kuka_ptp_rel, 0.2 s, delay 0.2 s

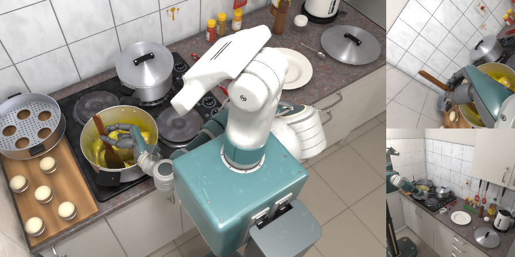R joints 48 14 -100 118 136 92 -4, 434 171 243, 62 78 -2, 78 -62 0, 2, tips 15 38 125, 23 55 125, 8 55 124, -10 43 56, -22 42 51. Torso joints 884. Base. Camera -182 248 1084, 49 -30 -82, -52 -85 -1

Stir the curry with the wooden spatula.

PTP_REL {A1 -0.81, A2 -3.30, A3 1.41, A4 -3.56, A5 -0.16, A6 2.37, A7 -0.99}
GRIP(0.0)
